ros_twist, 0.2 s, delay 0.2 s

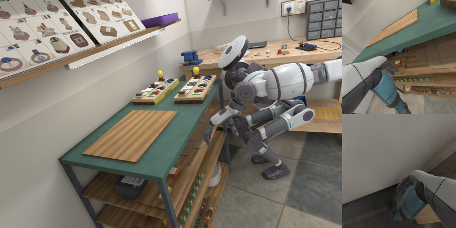R 562 -645 58, -1 2 -100, 6 -100 -2, 50, tips 21 23 153, 34 93 155, 9 94 154. L 533 505 781, 1 0 -100, -100 3 -1, 119, tips 22 14 152, 30 -130 154, 6 -130 154. Base. Camera 773 1356 1385, -2 -90 -44, -97 12 -20

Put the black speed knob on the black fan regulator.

right_twist: {linear: {x: 0.006, y: 0.011, z: -0.056}, angular: {x: 0.00, y: 0.00, z: 0.00}}
right_gripper: {position: 0.046}
right_thumb: {thumb_x: 0.000, thumb_y: 0.020, thumb_z: -0.002}
right_index: {index_x: 0.000, index_y: -0.006, index_z: 0.000}
right_middle: {middle_x: 0.003, middle_y: -0.007, middle_z: -0.002}
left_twist: {linear: {x: 0.000, y: 0.000, z: 0.000}, angular: {x: 0.00, y: 0.00, z: 0.00}}
left_gripper: {position: 0.119}
left_thumb: {thumb_x: 0.000, thumb_y: 0.000, thumb_z: 0.000}
left_index: {index_x: 0.000, index_y: 0.000, index_z: 0.000}
left_middle: {middle_x: 0.000, middle_y: 0.000, middle_z: 0.000}
cmd_vel: {linear: {x: 0.000, y: 0.000}, angular: {z: 0.00}}
